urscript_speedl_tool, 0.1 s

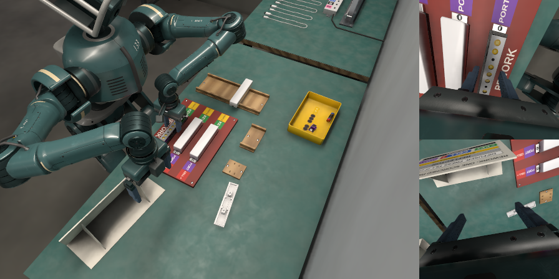R -156 688 394, 0 100 0, 56 0 83, 110. L -150 882 744, 0 100 0, -87 -1 49, 44. Base. Camera 1682, -1 79 61, 100 1 0

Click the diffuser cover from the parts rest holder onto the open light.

speedl(in_tool([0.000, 0.000, 0.000, 0.00, 0.00, 0.00]), a=5) # right
rq_move(0) # right
speedl(in_tool([0.000, 0.000, 0.000, 0.00, 0.00, 0.00]), a=5) # left
rq_move(145) # left
set_base([0.000, 0.000, 0.00])
